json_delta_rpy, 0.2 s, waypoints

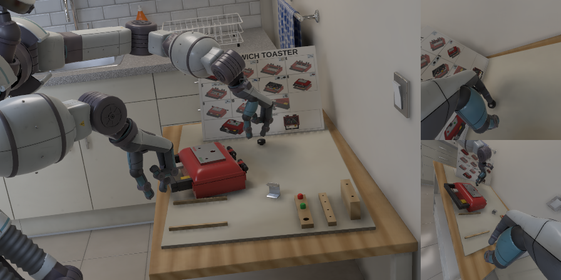R 519 -330 179, 0 0 -100, 74 67 0, 7, tips 22 39 153, 24 78 155, 8 54 93. L 774 276 65, -16 -6 -99, -79 -59 16, 20, tips 22 -29 153, 23 -84 154, 9 -54 91. Base. Camera 729 -1575 754, -5 93 -35, 99 2 -11

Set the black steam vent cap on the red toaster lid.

{"right": {"position": {"x": -0.2, "y": 0.0, "z": -0.5}, "thumb": {"thumb_x": 0.0, "thumb_y": 0.1, "thumb_z": 0.0}, "index": {"index_x": -0.1, "index_y": 0.0, "index_z": 0.0}, "middle": {"middle_x": -0.1, "middle_y": 0.1, "middle_z": -0.6}}, "left": {"position": {"x": 8.1, "y": 13.2, "z": -8.9}, "rotation": {"roll": 3.3, "pitch": -7.3, "yaw": 1.8}, "grip": 0.18, "thumb": {"thumb_x": -0.1, "thumb_y": -0.5, "thumb_z": -0.1}, "index": {"index_x": -0.7, "index_y": -3.1, "index_z": 0.3}, "middle": {"middle_x": 0.0, "middle_y": 0.0, "middle_z": 1.8}}}
